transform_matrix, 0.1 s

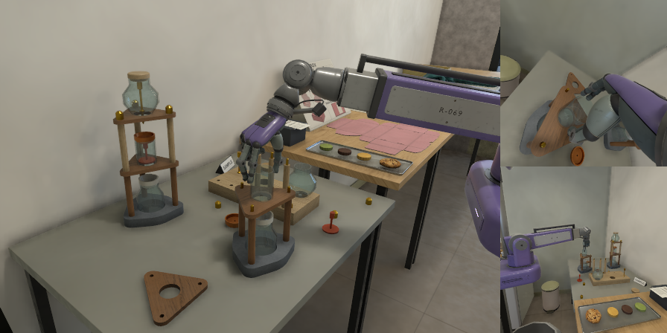R 610 187 230, 0 0 -100, 50 87 0, 67, tips 15 6 122, 24 89 123, 6 88 123, -8 30 75, -18 31 67. Base. Camera 355 941 587, 32 -86 -40, -93 -36 2
matrix: -0.865 0.501 0.001 0.610 0.501 0.865 -0.002 0.187 -0.002 -0.001 -1.000 0.230; gripper: 0.067; thumb: 0.015 0.006 0.122; index: 0.024 0.089 0.123; middle: 0.006 0.088 0.123; ring: -0.008 0.030 0.075; little: -0.018 0.031 0.067
base: 0.000 0.000 0.000

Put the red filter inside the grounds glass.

matrix: -0.865 0.501 0.001 0.610 0.501 0.865 -0.002 0.187 -0.001 -0.001 -1.000 0.230; gripper: 0.068; index: 0.024 0.088 0.123; ring: -0.009 0.031 0.077; little: -0.017 0.032 0.070
